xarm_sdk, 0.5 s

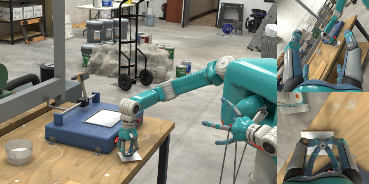R 473 -343 34, 0 0 -100, 63 -78 0, 22, tips 0 -17 122, 17 0 122, 0 18 122, -18 0 123. L 327 102 337, 21 -97 -7, -97 -20 -11, 126, tips 0 73 123, 73 0 123, 0 -73 123, -73 0 123. Camera 1081 1111 813, -39 -87 -30, -92 39 5
right.set_servo_cartesian([473.4, -343.1, 33.7, 180.0, 0.4, 38.8])
right.set_gripper_position(146)
right.move_thumb(0.0, -17.4, 122.3)
right.move_index(17.1, 0.0, 122.0)
right.move_middle(0.0, 17.6, 122.4)
right.move_ring(-18.2, 0.0, 122.5)
left.set_servo_cartesian([327.2, 101.5, 337.1, -122.5, -82.5, -135.4])
left.set_gripper_position(850)
left.move_thumb(0.0, 72.7, 123.1)
left.move_index(72.8, 0.0, 123.1)
left.move_middle(0.0, -72.8, 123.1)
left.move_ring(-72.8, 0.0, 123.1)

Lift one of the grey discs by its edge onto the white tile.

right.set_servo_cartesian([474.4, -336.8, 23.2, 179.9, -0.2, 38.8])
right.set_gripper_position(48)
right.move_thumb(0.0, -16.4, 121.3)
right.move_index(15.1, 0.0, 121.0)
right.move_middle(0.0, 15.6, 121.4)
right.move_ring(-16.2, 0.0, 121.5)
left.set_servo_cartesian([327.1, 101.3, 337.2, -122.3, -82.5, -135.7])
